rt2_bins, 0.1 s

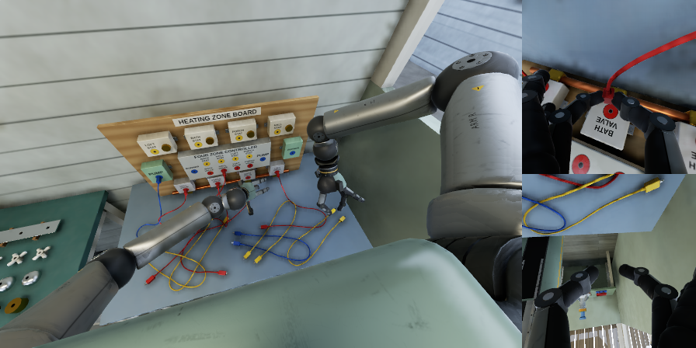R 329 -346 187, -57 -14 -81, 12 -99 8, 25, tips 0 -22 145, 23 102 129, 0 20 146, -23 100 131. L 565 -76 68, 59 -31 -74, 13 95 -30, 6, tips 0 12 143, 23 -78 145, 0 -12 146, -23 -78 145. Base. Camera 127 -19 774, 58 -14 -80, -24 -97 0

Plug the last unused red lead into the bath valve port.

0 128 128 128 128 128 128 205 128 128 128 128 128 128 128 128 128 128 128 128 128 128 128 128 128 128 255 128 128 128 128 128 128 128 128 128 128 128 128 128 128 128
